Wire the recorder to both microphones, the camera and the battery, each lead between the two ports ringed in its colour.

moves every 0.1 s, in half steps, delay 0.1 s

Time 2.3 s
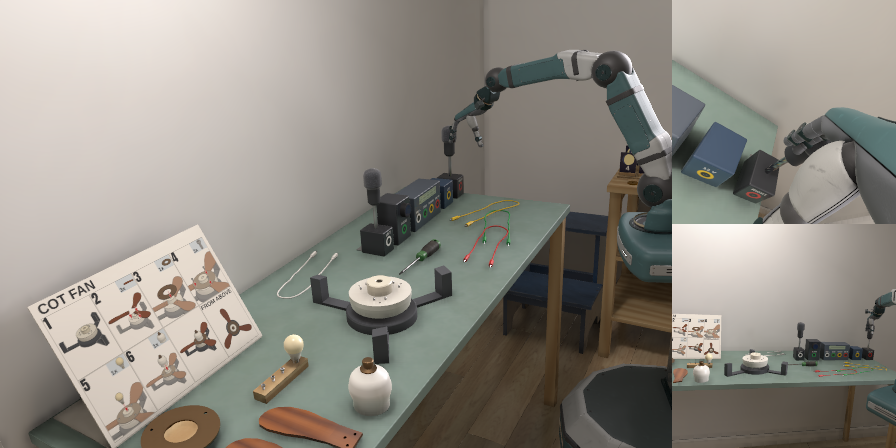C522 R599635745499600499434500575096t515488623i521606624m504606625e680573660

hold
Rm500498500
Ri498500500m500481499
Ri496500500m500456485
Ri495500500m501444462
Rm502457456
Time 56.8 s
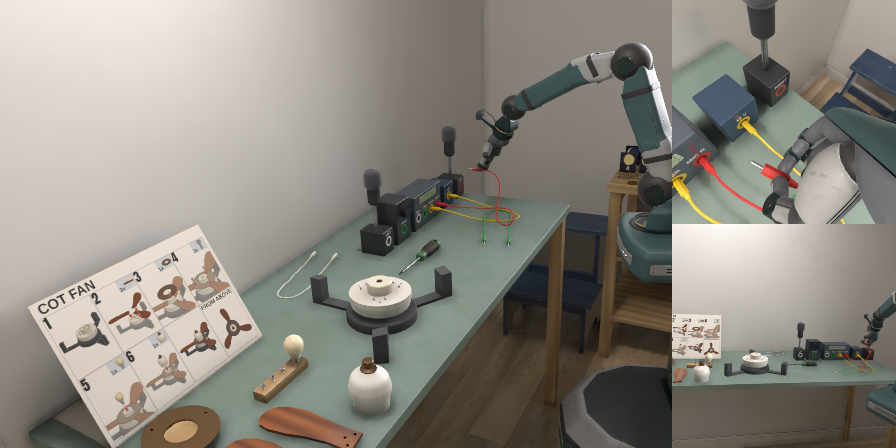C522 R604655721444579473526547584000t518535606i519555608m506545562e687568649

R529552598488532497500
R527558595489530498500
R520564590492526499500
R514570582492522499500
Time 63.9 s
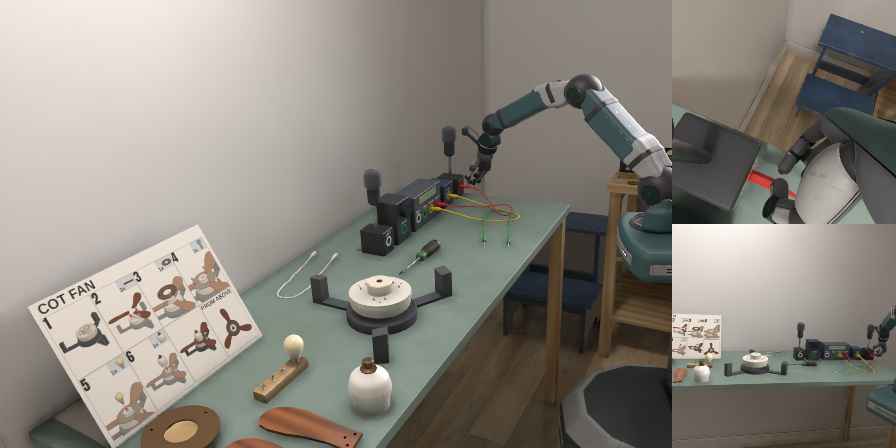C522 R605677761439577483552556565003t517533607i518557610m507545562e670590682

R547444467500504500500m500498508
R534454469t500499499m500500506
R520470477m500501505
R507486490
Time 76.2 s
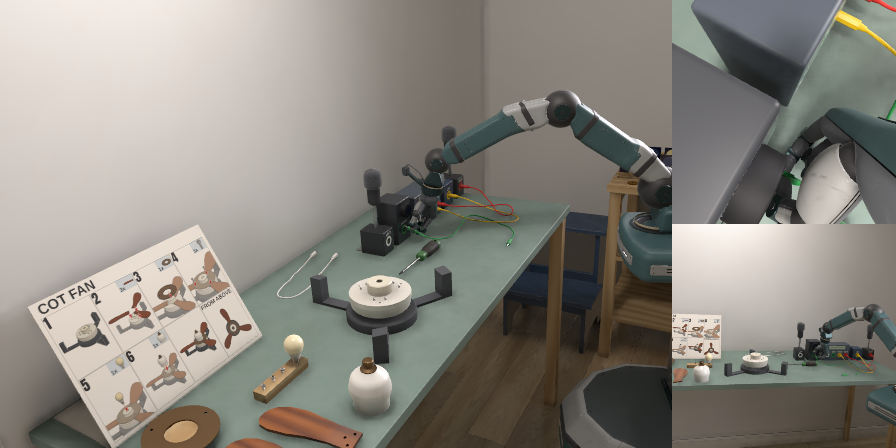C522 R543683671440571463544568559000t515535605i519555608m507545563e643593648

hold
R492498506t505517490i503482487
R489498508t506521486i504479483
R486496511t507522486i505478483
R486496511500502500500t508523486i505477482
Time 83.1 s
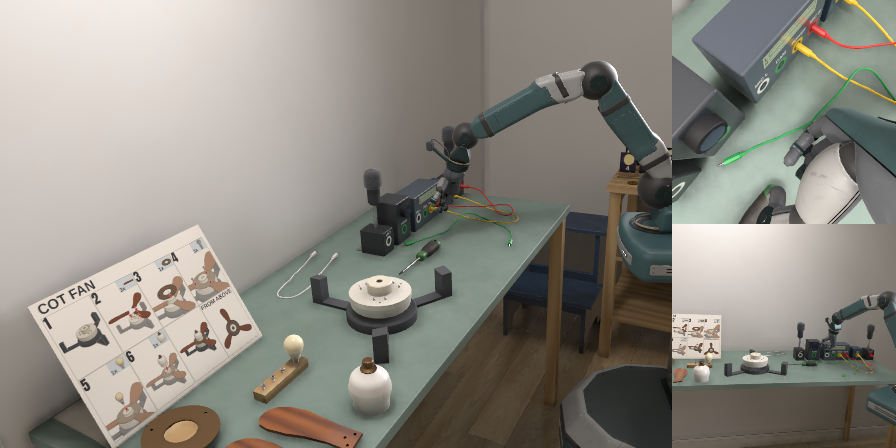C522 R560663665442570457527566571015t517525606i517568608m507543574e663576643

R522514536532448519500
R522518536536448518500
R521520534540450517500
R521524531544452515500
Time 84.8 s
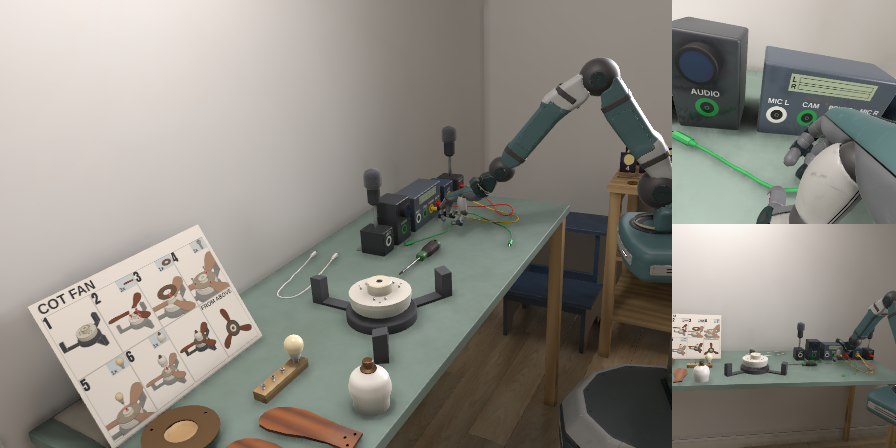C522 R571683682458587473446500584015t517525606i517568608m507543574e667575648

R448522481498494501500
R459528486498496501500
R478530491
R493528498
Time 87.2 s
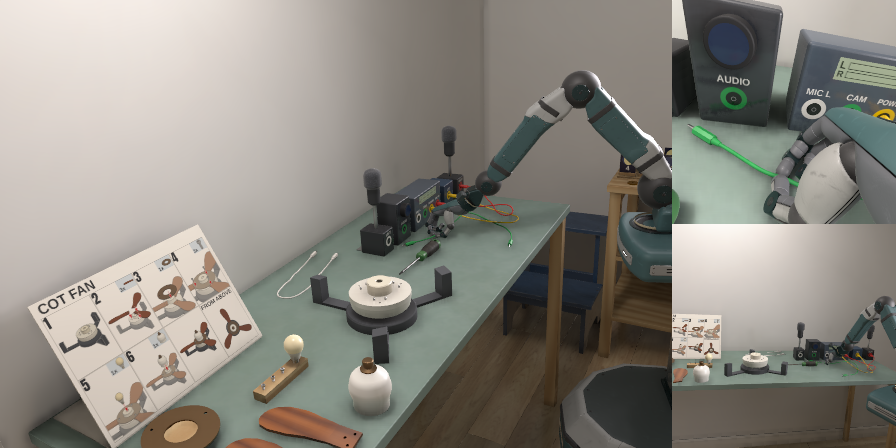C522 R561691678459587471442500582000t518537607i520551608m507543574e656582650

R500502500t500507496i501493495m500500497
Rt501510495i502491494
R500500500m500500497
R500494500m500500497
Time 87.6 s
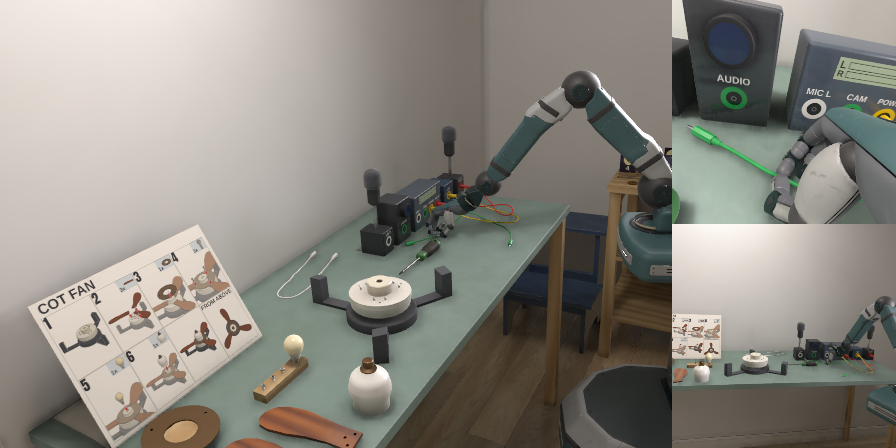C522 R561692678459587471442500582000t518537606i519550608m507543571e656582650

R500484500m500500497
R500476500t500506497i501494496m500500497
R500476500t500504498i501496497m500500497
R500484500m500500497
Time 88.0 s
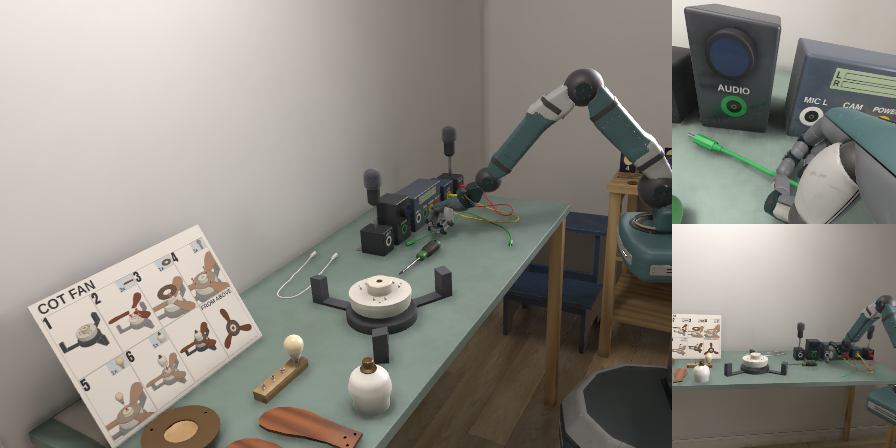C522 R561688678459587471442500582000t518537606i519551608m507543568e658581650

Rm500500497
Rm500501498
Rm500501498
hold
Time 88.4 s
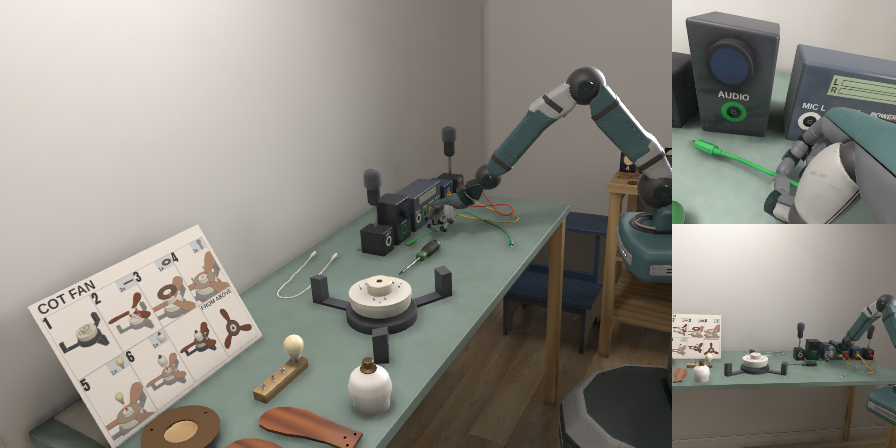C522 R561687678459587471442500582000t518537606i519551608m507544565e659580649

R504500502
R515504506
R531504511502504499500
R549504518500506500500
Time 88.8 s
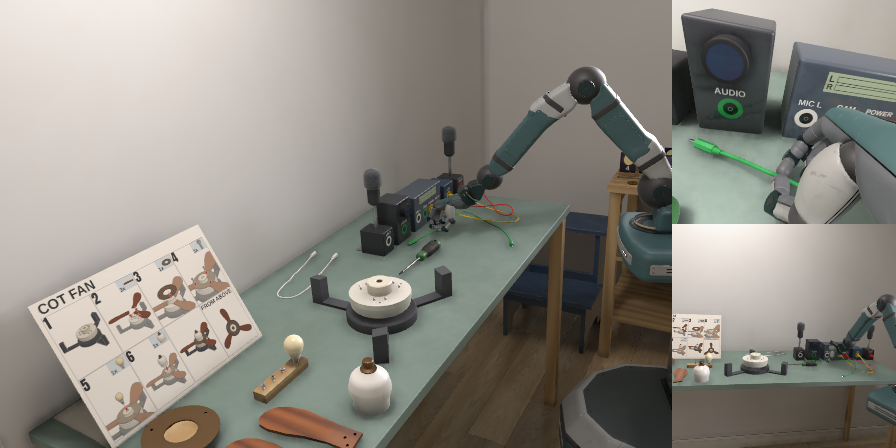C522 R563687679459587472443500582000t518537606i519551608m507544564e659580649

R559502521500508500500
R552506519500508500500
R538510514
R524514509500504500500
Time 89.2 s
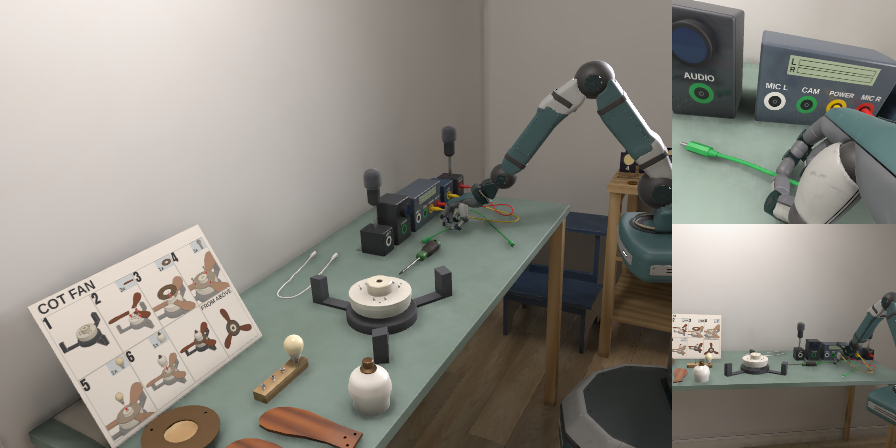C522 R574688683457587474447500585000t518537606i519551608m507544564e664577650

R518514507
R508508504
R503504500500500497500
hold
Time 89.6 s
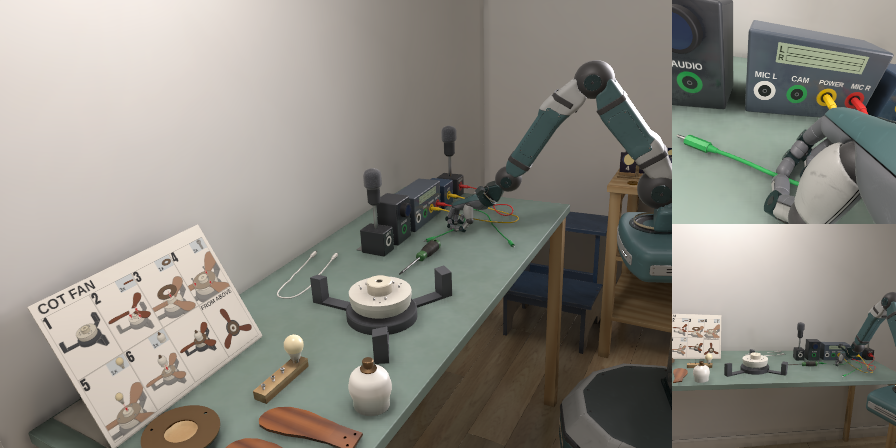C522 R576690684457587475449500586000t518537606i519551608m507544564e665577651

R500500500500500500500
hold
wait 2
Rt500499499i500503499m500500503
Rt499492500i498512500m499500506
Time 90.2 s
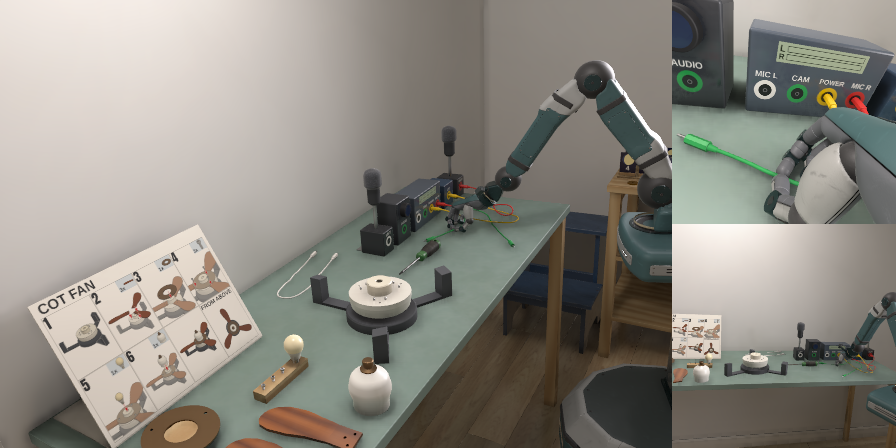C522 R577690684458587475449500586000t518537606i519551608m507544564e665577651

Rt499489500i498517500m499501508
Rt499489501i498515500m500500506
Rt500494501i499508500m500500502
Rt500498500m500499503
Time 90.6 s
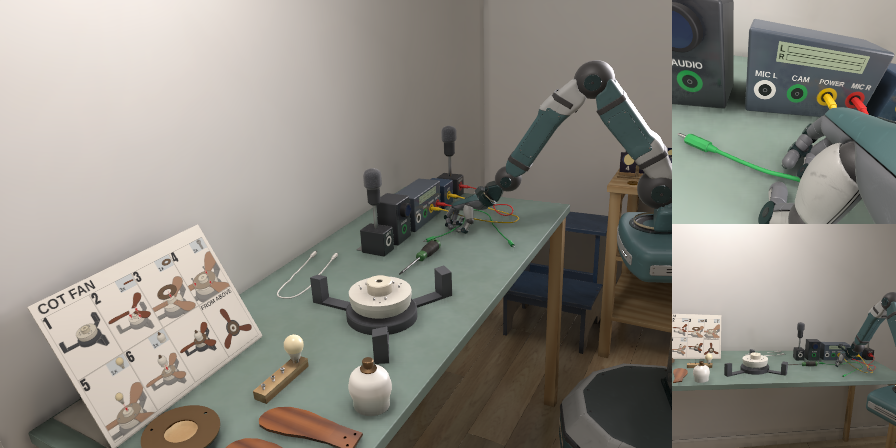C522 R577690684458587475449500586013t517528606i518566608m506545571e665577651

hold
R500496500
R500488500
R500474500
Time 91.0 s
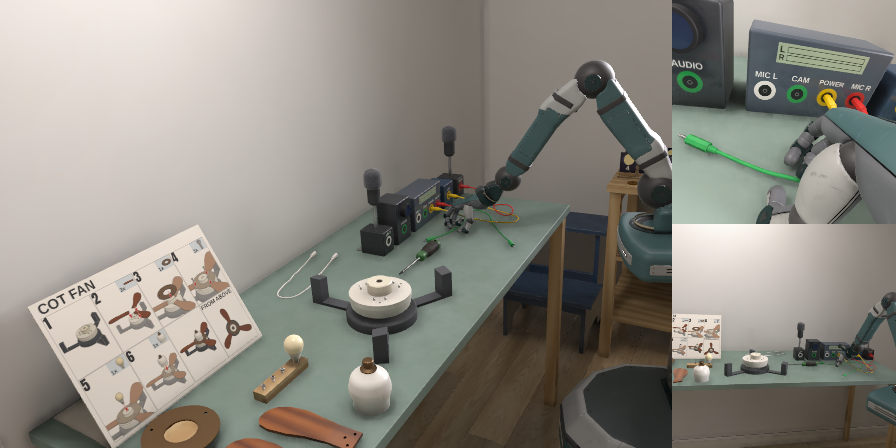C522 R577690684458587475449500586015t517526606i517569608m506544574e665577651

R500458500
R500446500
R500434500
R500432500
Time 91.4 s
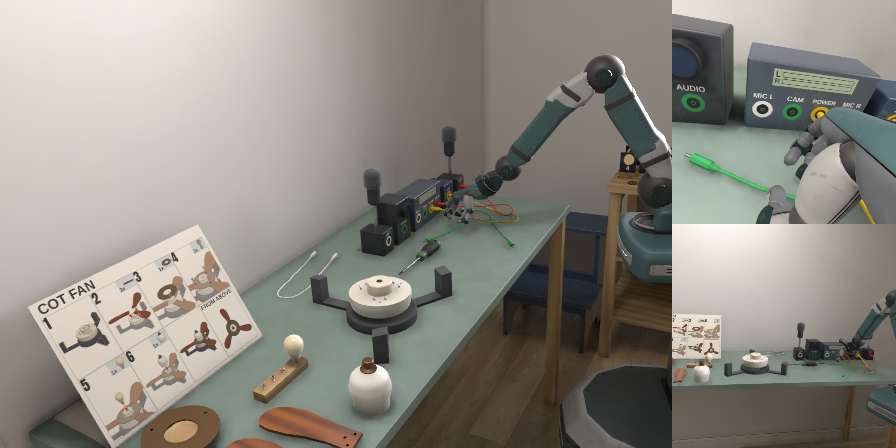C522 R577680684458587475449500586015t517526606i517569608m506544574e670573648

R500446500
R500468500
R500486500
hold
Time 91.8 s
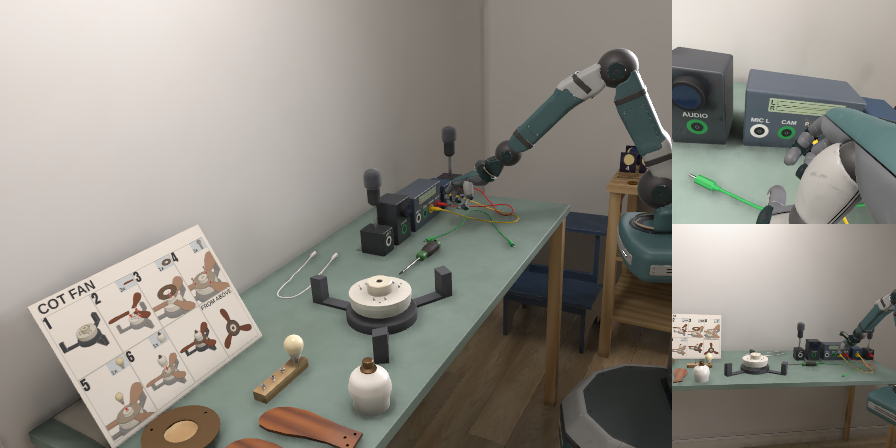C522 R577671684458587475449500586015t517526606i517569608m506544574e677570645

hold
R496498498i500499500
R491496494500498500500
R481510484500496500500
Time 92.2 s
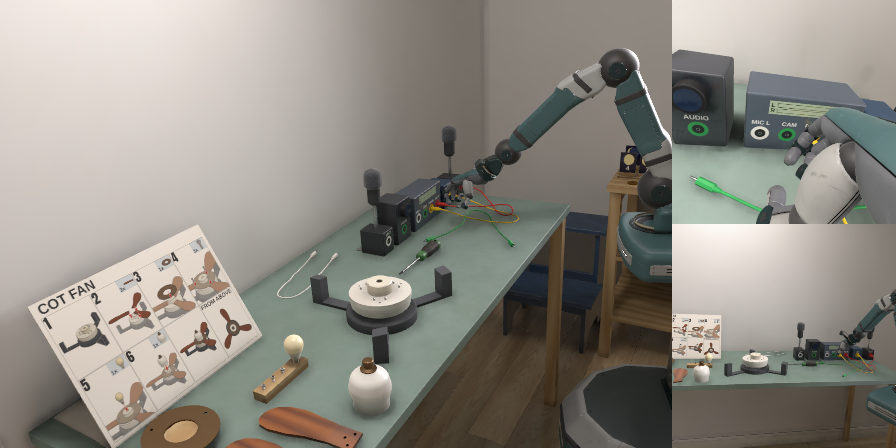C522 R576670684458587474448500586015t517526606i517568608m506544574e677570645

R470528477500494500500
R465546474500494500500
R466554475500494500500
R477546483500496500500
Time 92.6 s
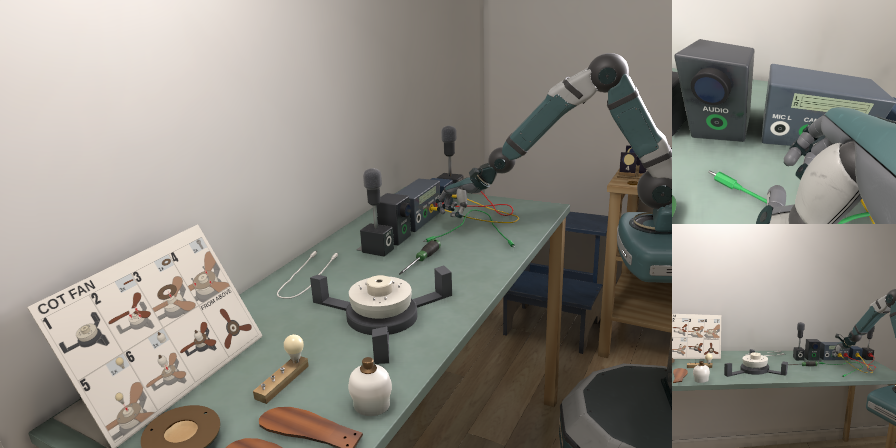C522 R570677679459587472444500583015t517526606i517568608m506544574e671572646

R488530491
R496514495
R500506497
R502502499500500500500
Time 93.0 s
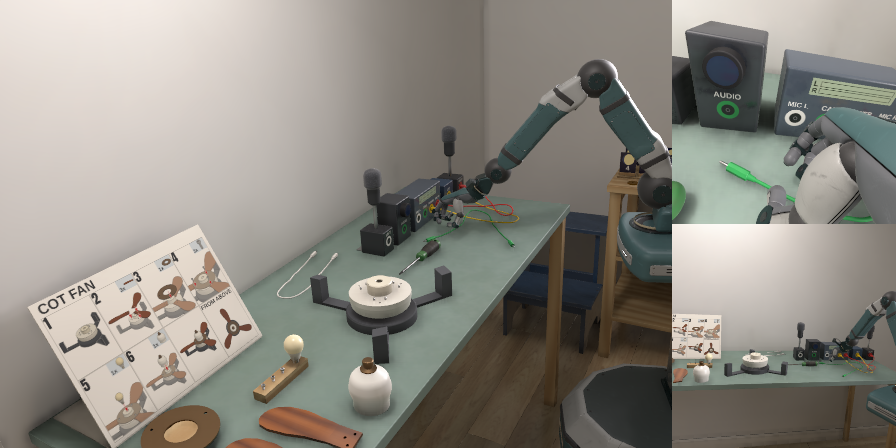C522 R568683677459587471443500582015t517526606i517568608m506544574e665576647

hold
R497500500
R488500494500498500500
R476504488500496500500
R461512482501494502500
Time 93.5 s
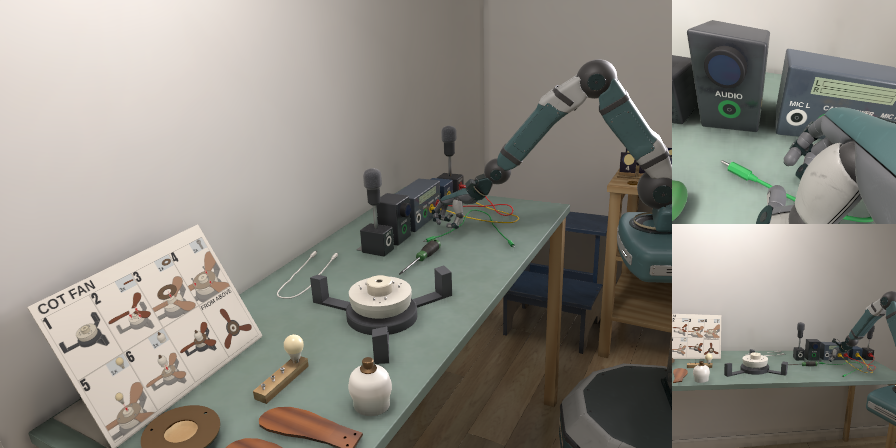C522 R567683677459587471443500582015t517526606i517568608m506544574e665576647

R451520479501492502500
R461528482
R480530490500498500500
R494528495
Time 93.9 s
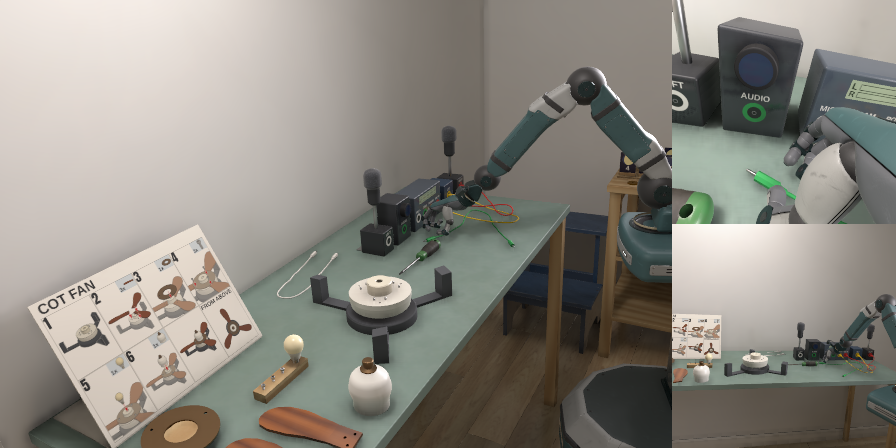C522 R558687673461587470439500579015t517526606i517568608m506544574e658580648

R498522497
R500512500
hold
hold
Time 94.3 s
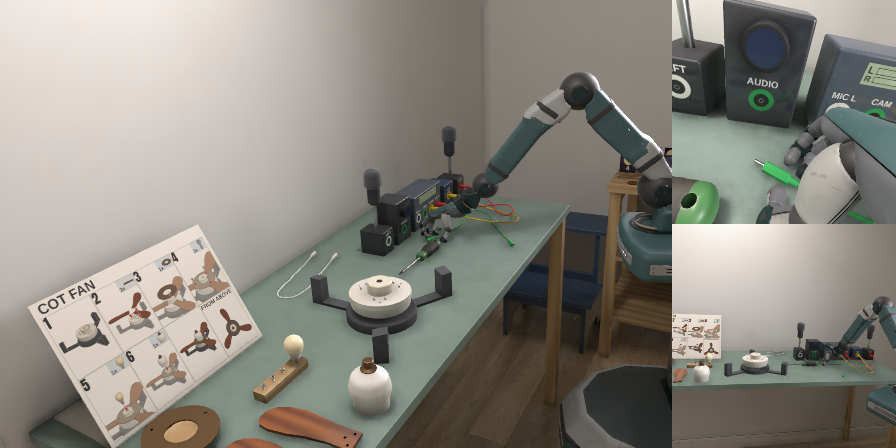C522 R557691672461587469439500579015t517526606i517568608m506544574e655583648

hold
Rt500500501
Rt500505500i500495500
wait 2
Ri501495500
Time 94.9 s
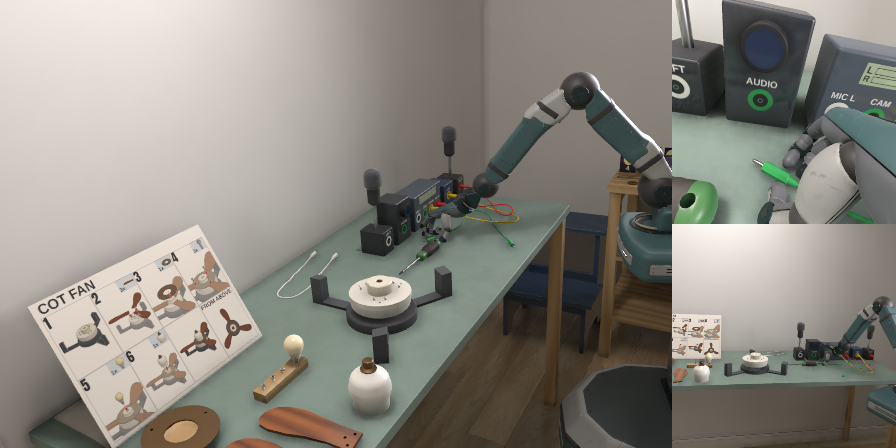C522 R557691672461587469439500579009t518529606i518564608m506544574e655583648

Ri501495500
Rt500502500i501495500
Rt500503500i500495500
Rt500504500i500495500
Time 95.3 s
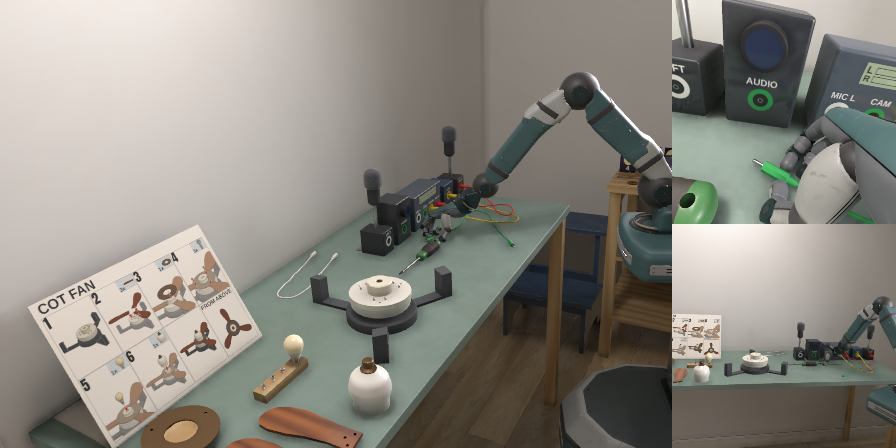C522 R557691672461587470439500579005t518531606i519559608m506544574e655583648

Ri500495500
Rt500499500i500499500
Rt501505497i501494496m500500499
Rt501512493i502489492m500500497
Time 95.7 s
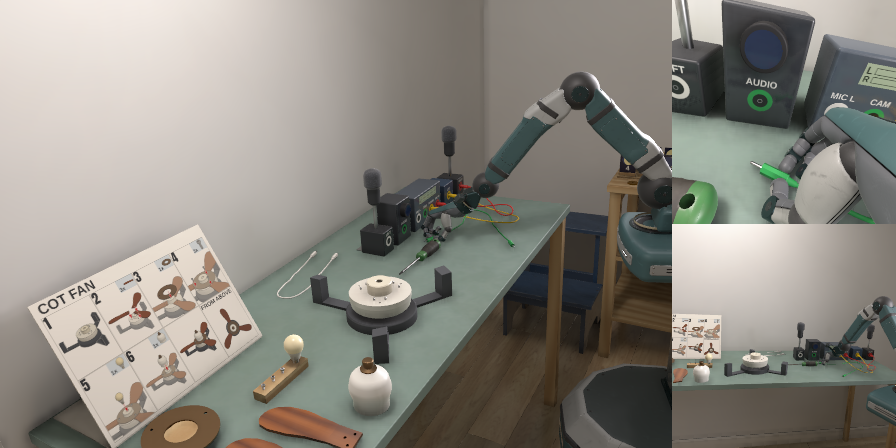C522 R557691672460587470439500579002t517533606i518556608m506543574e655583648

R499498498t502516491i503486490
R499492498t501511494i501489493m500500497
R500488500t501508497i499491496m500500497
R500480500t501507497i499492496m500500497
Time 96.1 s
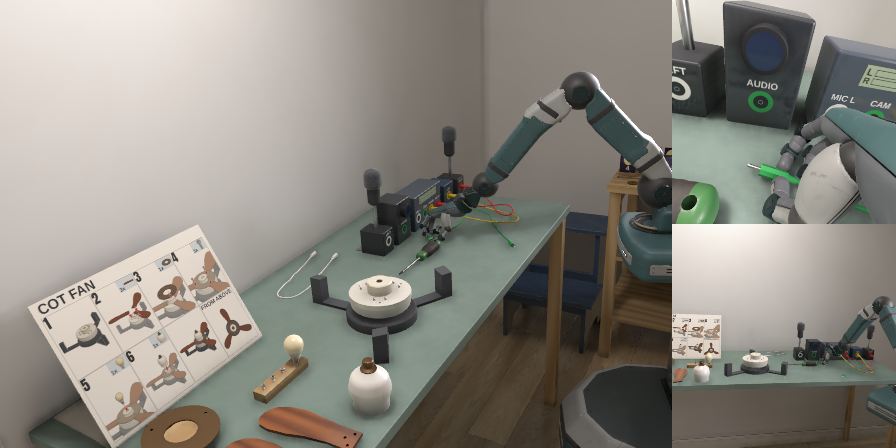C522 R557691672460587469439500579000t517535606i523555608m506544571e655583648

R500474500500500500500m500500497
R500468500i500493496m500500497
R500464500
R500466500m500500497
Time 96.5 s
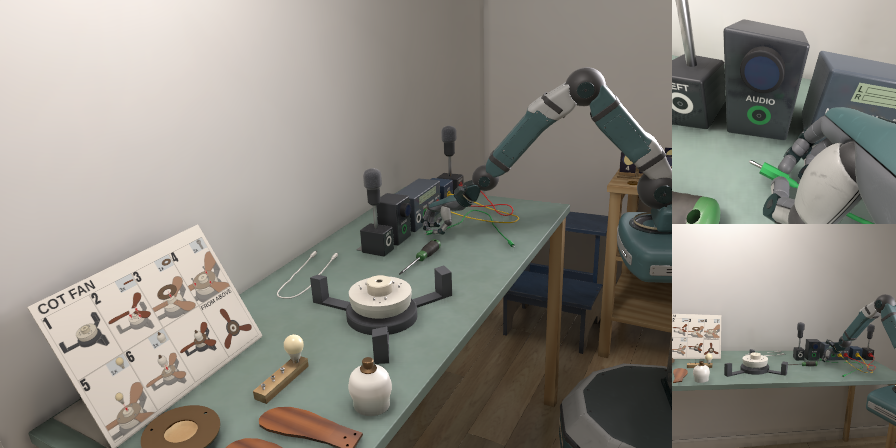C522 R557685672460587469439500579000t518535606i519555608m506544567e658580647

R500472500
R500484500
Rm500501498
hold
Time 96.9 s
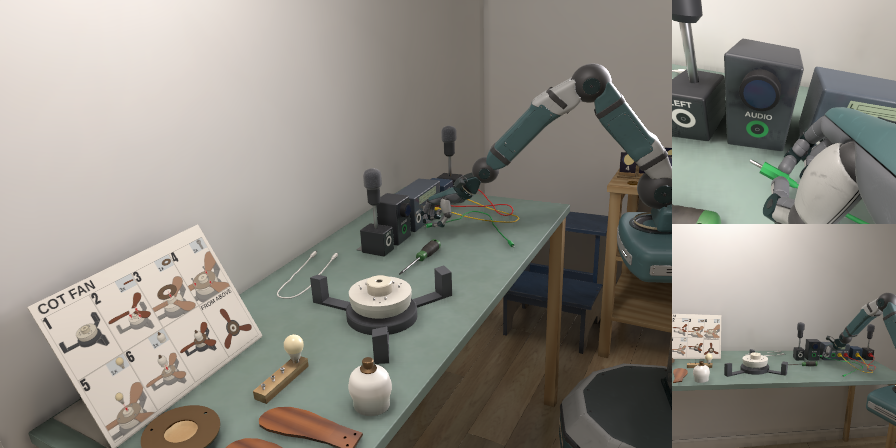C522 R557680672460587470439500579000t518535606i519555608m506544564e661578646

hold
R502500496494504499500
R502500493489510498500
R501502492478518497500
R498504491468530494500
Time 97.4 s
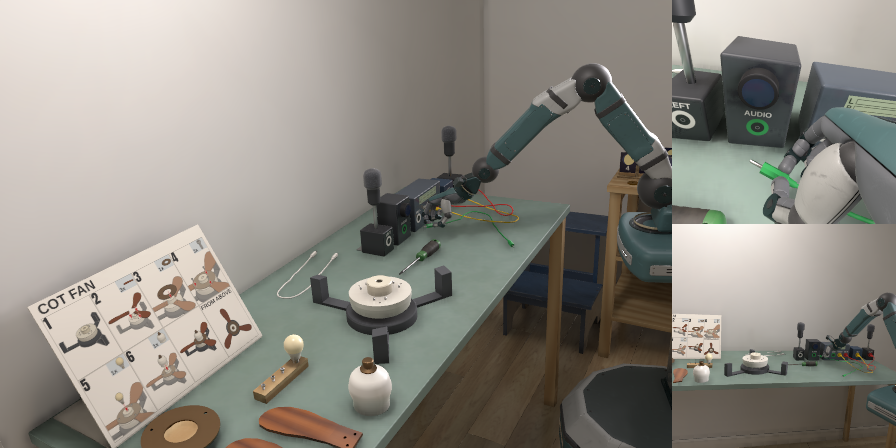C522 R558680671459585466443505582000t518535606i519555608m506545563e661578646

R496506491460538490500
R494506492457544490500
R494506492457548490500t502508496
R496504491459550489500t502510495i502491494
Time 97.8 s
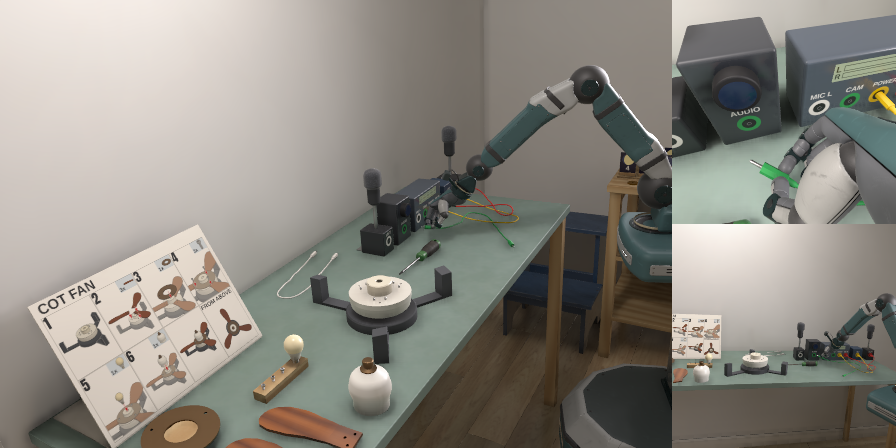C522 R556681669453576455469534589000t518535606i519555608m506545563e660579646

R493504490462552486500t502511494i502489493
R493504490464552485500t502513493i503488492
R493504490469548486500t502514492i502486490
R493504490475544487500t502516491i501485489
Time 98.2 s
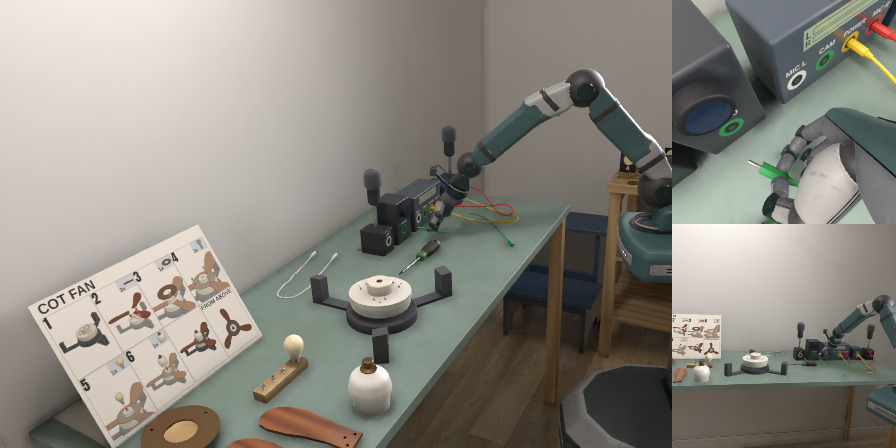C522 R555682667442568455507559580000t518535606i520555608m506545563e657581645

R492504493480536487500
R492502496486528491500t502512494i502488493m500501499
R490500497490524493500t501508496i501492495
R490500497491522494500t501506497i501493496
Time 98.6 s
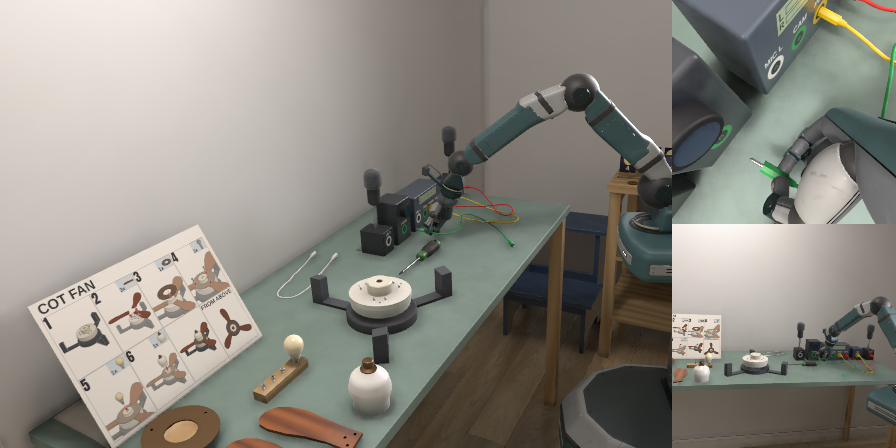C522 R553682666437567461531568567000t518535606i519555608m506545562e653583645

R487502500494516495500
R486502505495510496500
R491500504498506497500
hold
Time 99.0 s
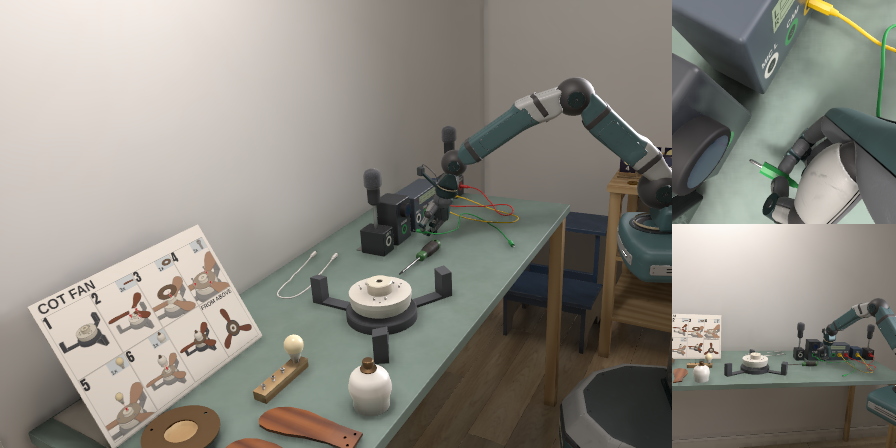C522 R550683666435567464540570559001t518535606i519555608m506546562e651586645

hold
R500500500
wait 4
R494500505
R486500511500502500500
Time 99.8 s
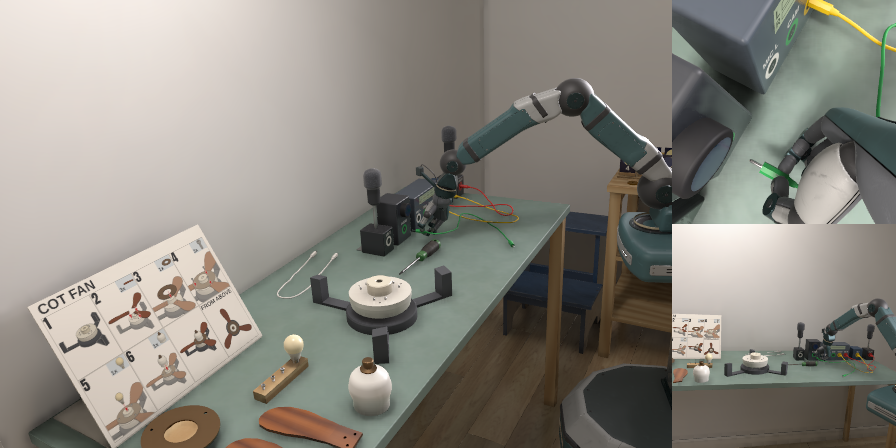C522 R550682666435567464540570559001t518535606i519555608m506546562e650586645

R479500516
R475500517
R478500514501502502500
R486500511
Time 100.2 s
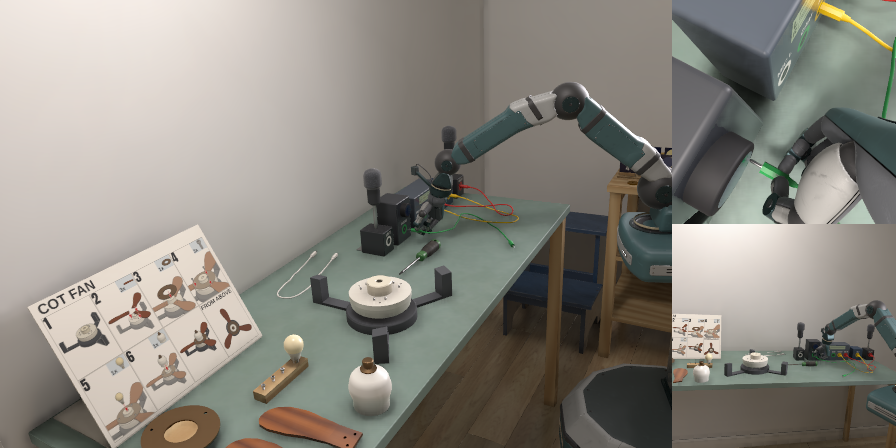C522 R546682669435568465541570559001t518535606i519555608m506546562e647589647

R489498508
R490500507
hold
R495500504t502508496i502491494m500500501
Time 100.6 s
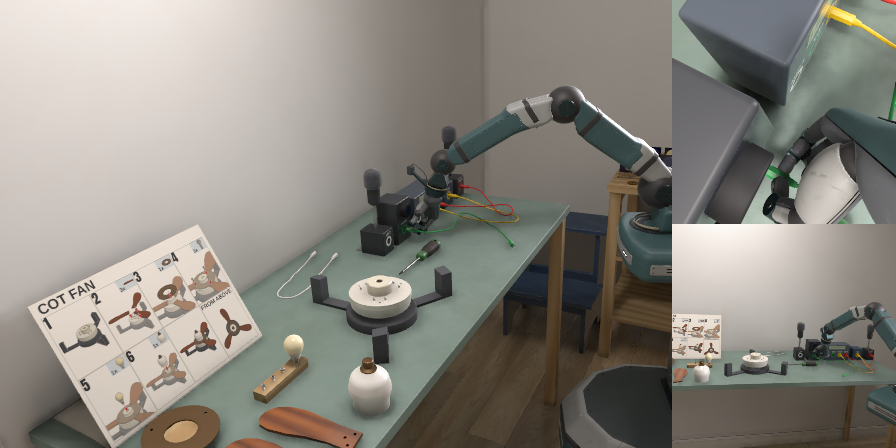C522 R543682671435567465541570558001t518535606i519555608m506546562e645591648

Rt502510495i502490493
Rt503512494i502488492
Rt502513493i501486490
Rt503515492i502485489
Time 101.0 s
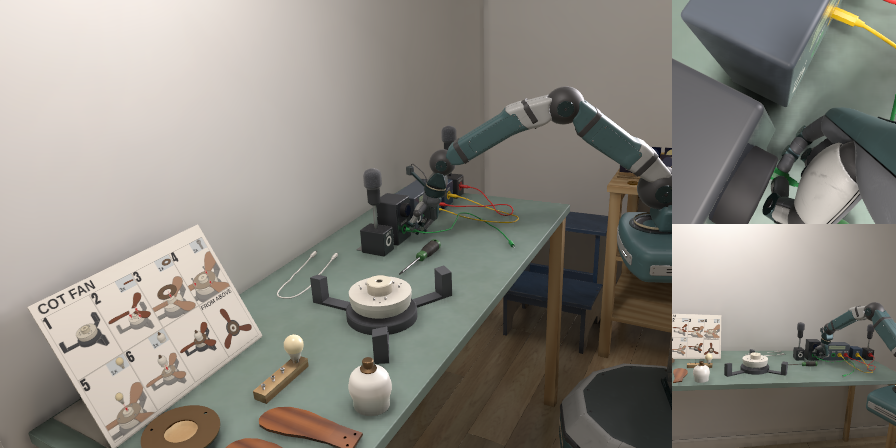C522 R543683671434567466541570558001t518535606i520555608m506546563e645591648

Rt502513493i502487491
Rt502510495i501489493
Rt502511495i502489493
Rt502512493i502487491
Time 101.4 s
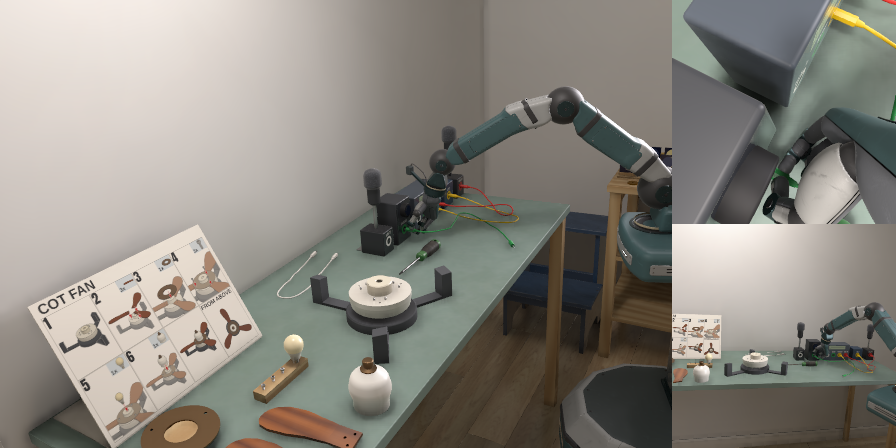C522 R543683671434567466541570558001t518535606i520555608m506546563e645591648

R497496502t503519489i501481485m500499500
R494498505500502500500t503520488i503480484
R493500508t503516491i503484488m500500499
R490498510t503514492i503486490
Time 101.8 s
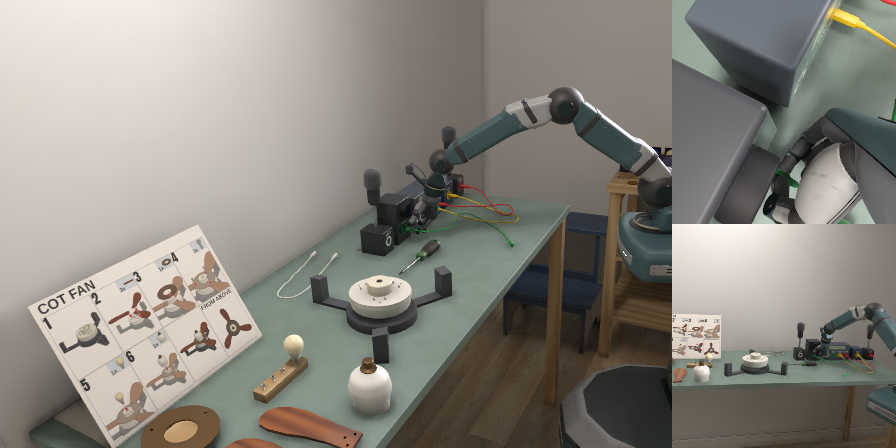C522 R542682671434567466541570558000t518535606i519555608m506545563e645592648

R490498510t504517491i504484488
Rt505519489i504481486
Rt505521487i505480484
Rt506523484i506478481
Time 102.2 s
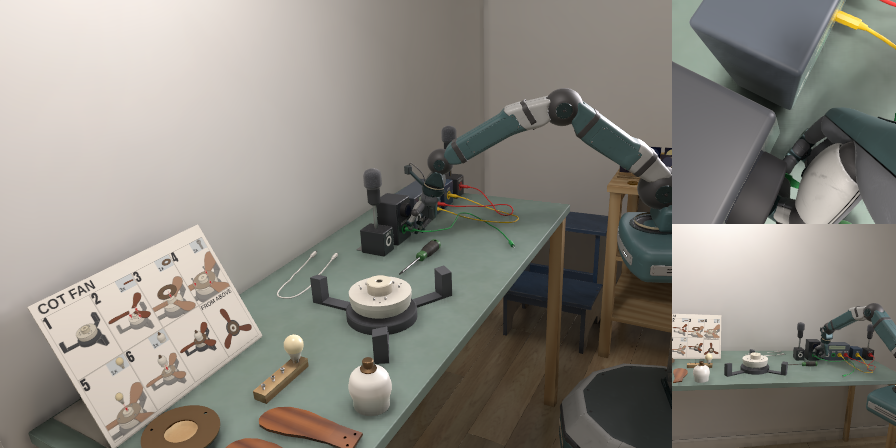C522 R541682672434567466542570558000t517535606i519555608m506545562e644592648

hold
Rm500500501
hold
hold
R495500504
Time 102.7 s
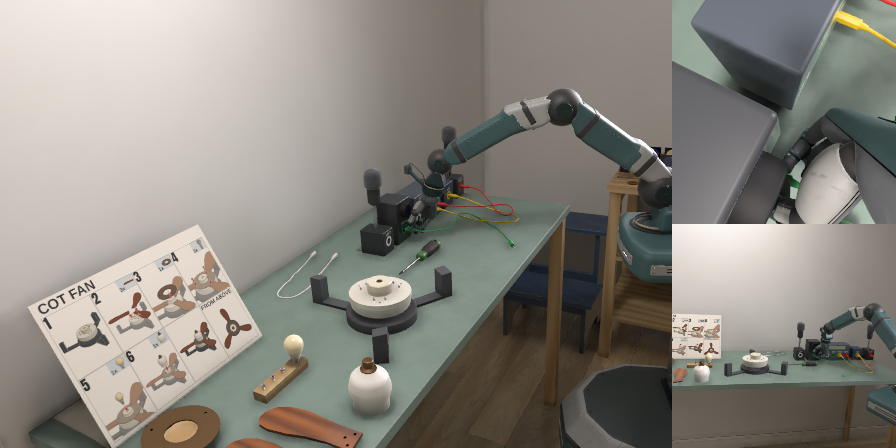C522 R541682672434567466541570558000t517535606i519555608m506545563e644592648

R494500505
R490500507
R489500508
R489498508
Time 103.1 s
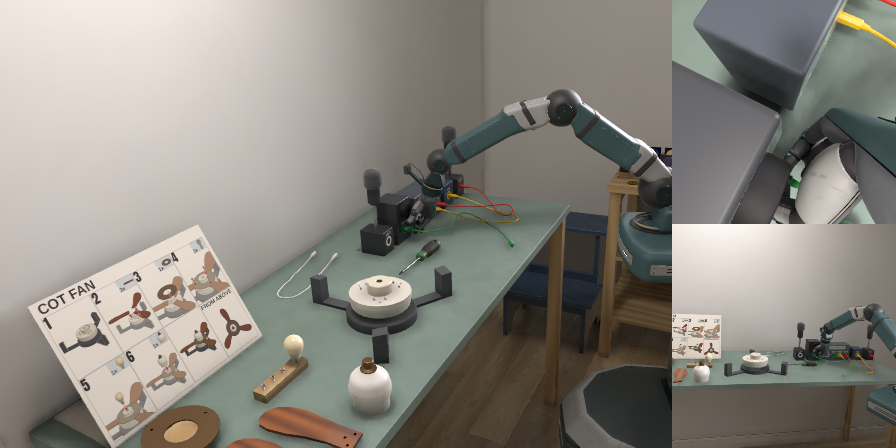C522 R541682672434567466542570558000t517535606i519555608m506545563e644593649

R489498508
R486496508
R485496506t504523484i505478482
R485496506
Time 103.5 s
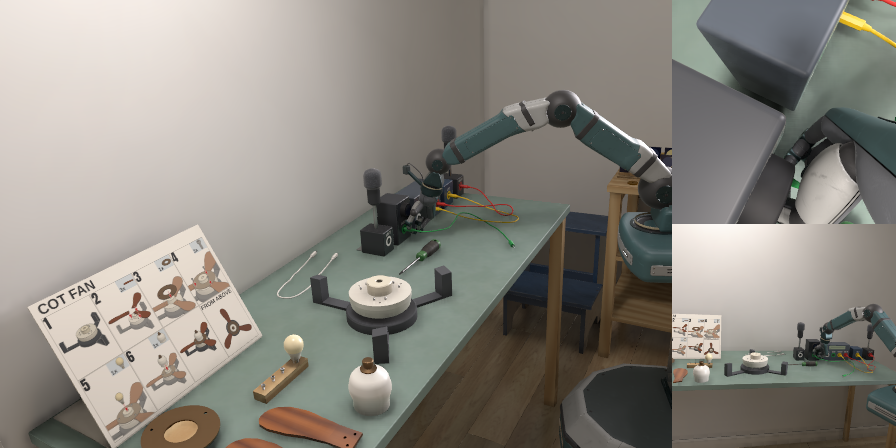C522 R540682673434567466542570558000t516536606i519556608m506545563e643594649

hold
hold
R495498504
R503500500
R504500499
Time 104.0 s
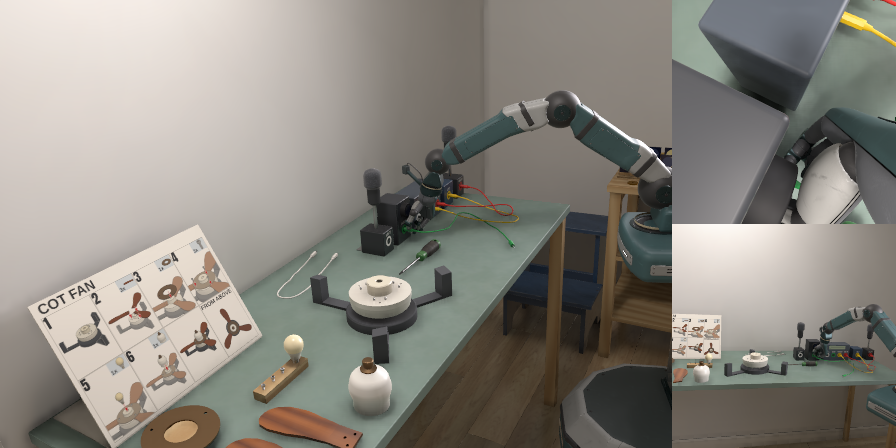C522 R540682673434567466542570558000t515536606i519556609m506545563e643594649

R504500499
hold
hold
R500500503t505521486i505479483
R495500504t503515491i503484489
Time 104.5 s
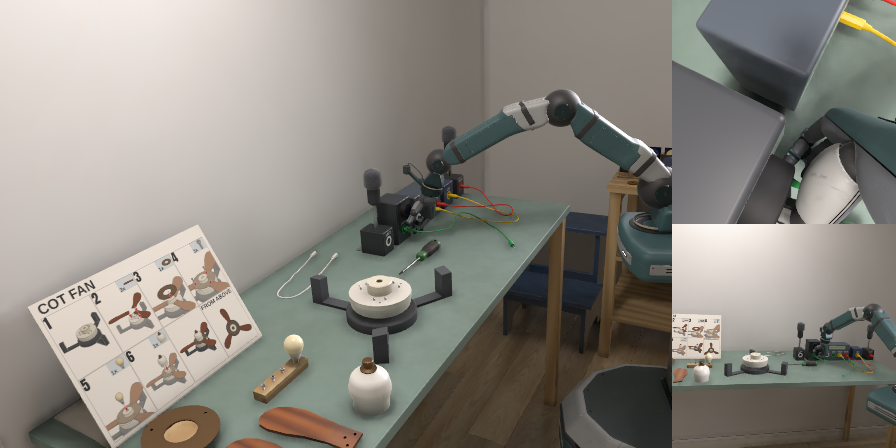C522 R540682673434567466542570558000t516536606i519555609m506545563e644593649

R497500502t501506497i501494497
R501498502t500499500i500501500
R508492504t500497500i500503500
R518484507500502500500t500499500i500501500
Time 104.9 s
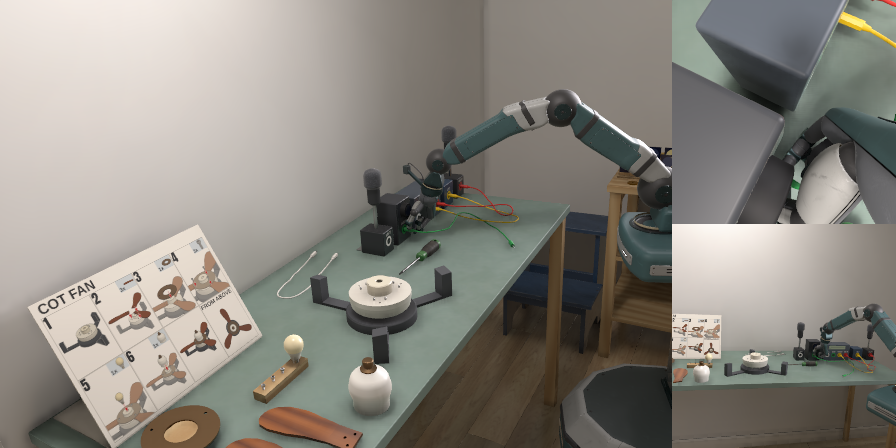C522 R541682673434567466542570558001t516535606i519556609m506545563e644593649

R532472503t500497500i500502500
R544460495t500489501i498512499m500499505
R549448478t501491501m500500506
R546442465500496500500i499509499m500500506
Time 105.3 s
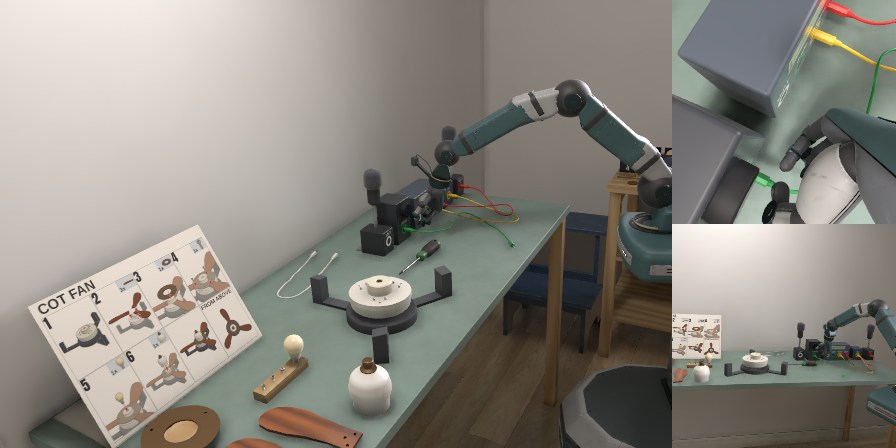C522 R548675673433567467542570558011t515528606i518563608m506545565e650587648

R535452466t502499500m500500506
R517468477499496498500m500499505
R506486488m500499504
Ri500499500
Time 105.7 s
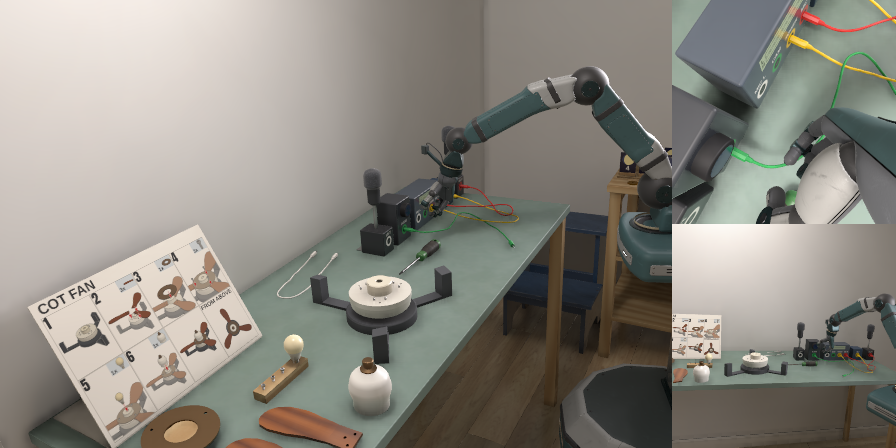C522 R554666667434567465541570559017t517525607i517569608m506544573e658579644

hold
R500500500500500500500
hold
R510496497
R524494495
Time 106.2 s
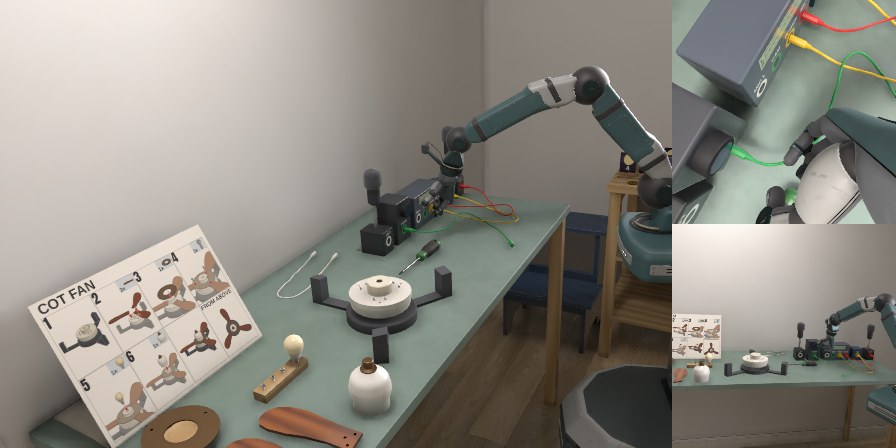C522 R554666666435567465541570559016t517525607i517568608m506544574e659579644

R549496488
R565502486
R559504488
R540504493
